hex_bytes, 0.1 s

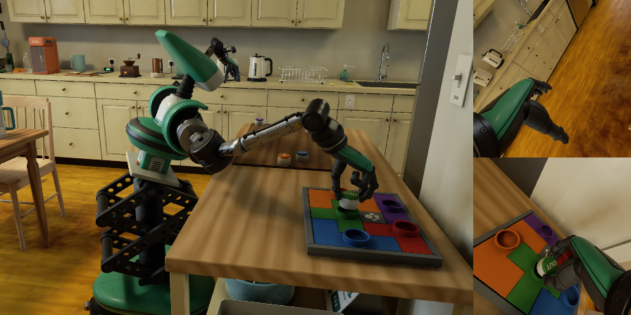R 278 349 782, 0 100 0, 100 0 3, 37, tips 14 20 124, 24 71 126, 6 71 125, -10 43 56, -22 41 51. L -23 227 2045, 0 100 0, -66 0 -75, 96, tips 15 12 123, 21 -106 124, 4 -106 125, -12 -107 122, -28 -104 102. Base. Camera 1284, 1 32 95, 100 -2 0

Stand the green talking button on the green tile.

7F97FC815800800800C54800800800800800800800800800800800800800800800800800800800800800000800800800800800800800800800800800800800800800800800800
